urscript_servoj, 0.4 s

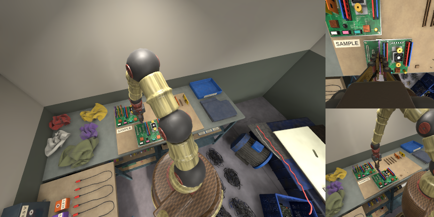R joints 5 33 14 108 -1 24 17, 558 -46 160, 0 -1 -100, -36 -93 1, 2. Torso joints 412. Base. Camera 37 145 1044, 46 -37 -81, -63 -78 0
servoj([0.0846, 0.5844, 0.2451, 1.8889, -0.0208, 0.4194, 0.2992])
rq_move(252)
set_torso([0.412])
set_base([0.000, 0.000, 0.0000])

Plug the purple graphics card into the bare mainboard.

servoj([-0.0217, 0.6258, 0.2702, 1.8652, 0.0021, 0.3773, 0.3841])
rq_move(255)
set_base([0.000, 0.000, 0.0001])
